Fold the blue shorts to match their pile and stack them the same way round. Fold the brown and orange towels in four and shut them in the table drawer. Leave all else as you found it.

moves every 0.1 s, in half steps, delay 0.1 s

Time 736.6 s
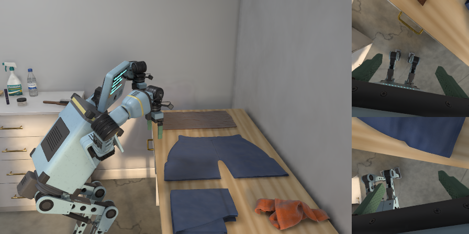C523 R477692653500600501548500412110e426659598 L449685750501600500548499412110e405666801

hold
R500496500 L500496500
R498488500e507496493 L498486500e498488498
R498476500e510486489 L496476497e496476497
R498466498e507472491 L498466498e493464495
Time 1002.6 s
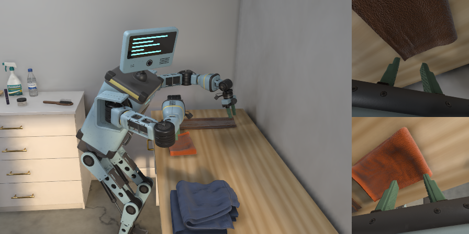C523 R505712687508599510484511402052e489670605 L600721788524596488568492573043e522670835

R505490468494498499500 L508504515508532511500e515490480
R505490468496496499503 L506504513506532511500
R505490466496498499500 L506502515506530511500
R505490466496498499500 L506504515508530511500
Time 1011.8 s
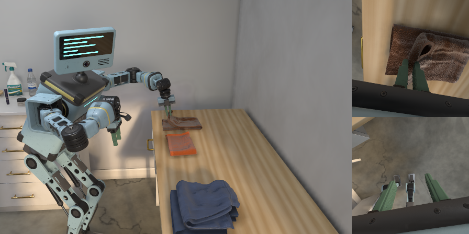C523 R428706656510599502489503401059e396665584 L493721783522598502597478510010e428668839

L484528498501500480500
L486526500501500480500
L488528498503500482500
L488528498503500482500
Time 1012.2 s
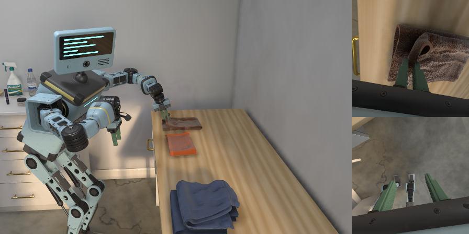C523 R428706656510599502489503401059e396665584 L490727783537593504592463510010e423670842

L488526498501500480500
L488526498501500482500
L492516499502500488500
hold
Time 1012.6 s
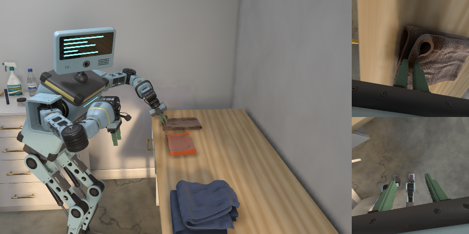C523 R428706656510599502489503401059e396665584 L487733782550587505586450509010e420671844

hold
hold
L500498500500500500518
hold
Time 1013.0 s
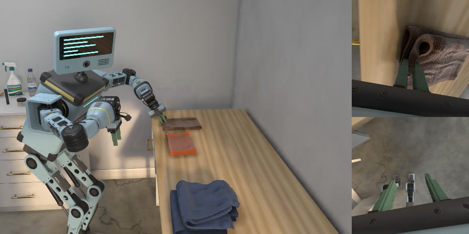C523 R428706656510599502489503401059e396665584 L487733782550587506586450509012e420671844

hold
hold
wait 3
L486494498
L474488498500500500503
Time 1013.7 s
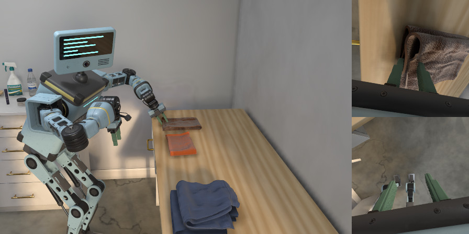C523 R428706656510599502489503401059e396665584 L487732782550587506586450509028e420671844

L470484497500500500503
L470484497
L469478493
L467472489500500498503
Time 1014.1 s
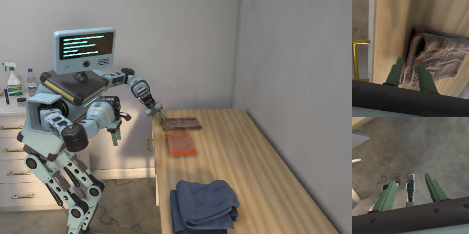C523 R428706656510599502489503401059e396665584 L480729781550587506586450509031e417670846

L466470485501500496500
L470472487501500496500
L481484493
hold
